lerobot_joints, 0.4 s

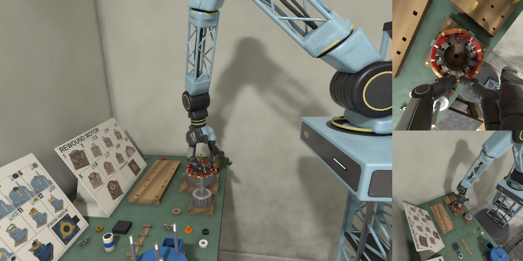R joints 0 41 -28 126 36 24 98, 506 -226 869, -8 -5 -100, -90 -43 9, 2, tips 0 -13 175, 30 106 172, 0 12 178, -30 103 173. Torso joints 563. Base. Camera 438 639 1292, 10 -95 -30, -99 -10 -4
{"j1.pos": 0.4, "j2.pos": 41.3, "j3.pos": -28.1, "j4.pos": 125.7, "j5.pos": 36.0, "j6.pos": 23.6, "j7.pos": 97.6, "grip.pos": 1, "thumb_x.pos": 0.0, "thumb_y.pos": -13.1, "thumb_z.pos": 175.1, "index_x.pos": 30.3, "index_y.pos": 105.5, "index_z.pos": 171.9, "middle_x.pos": 0.0, "middle_y.pos": 12.3, "middle_z.pos": 177.6, "ring_x.pos": -30.3, "ring_y.pos": 102.8, "ring_z.pos": 173.5, "t1.pos": 563.3, "forward.pos": 0.0, "left.pos": 0.0, "turn_left.pos": 0.0}

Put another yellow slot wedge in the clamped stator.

{"j1.pos": 0.4, "j2.pos": 41.3, "j3.pos": -28.0, "j4.pos": 125.7, "j5.pos": 36.0, "j6.pos": 23.6, "j7.pos": 97.6, "grip.pos": 3, "thumb_x.pos": 0.0, "thumb_y.pos": -14.0, "thumb_z.pos": 175.0, "index_x.pos": 30.3, "index_y.pos": 105.7, "index_z.pos": 171.7, "middle_x.pos": 0.0, "middle_y.pos": 13.9, "middle_z.pos": 177.7, "ring_x.pos": -30.3, "ring_y.pos": 102.9, "ring_z.pos": 173.4, "t1.pos": 563.3, "forward.pos": 0.1, "left.pos": 0.0, "turn_left.pos": 0.0}
